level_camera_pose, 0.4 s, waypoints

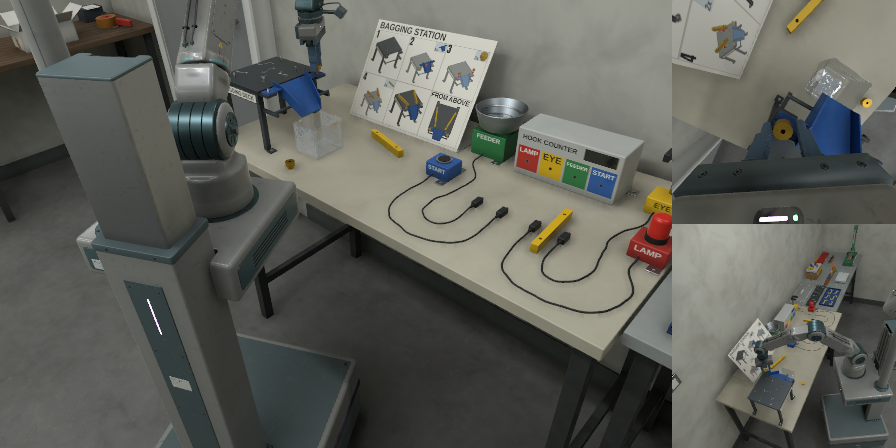R -92 478 1459, 1 100 1, -21 1 -98, 34. Base. Camera 684, -4 58 81, 100 7 0
R477620615501600501479501402034 B500500500

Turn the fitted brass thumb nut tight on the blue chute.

R477620615501600501488501401000
